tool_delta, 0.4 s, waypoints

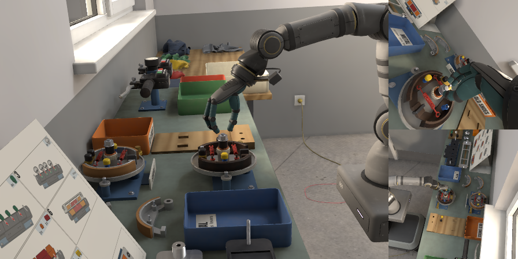R 49 338 950, -5 100 -1, -97 -5 -25, 21, tips 13 22 105, 20 56 105, 6 56 105. Base. Camera 463, -2 34 94, 100 5 0

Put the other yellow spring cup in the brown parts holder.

R545511522500501488501t499500500i500500500m500500500 B501500500
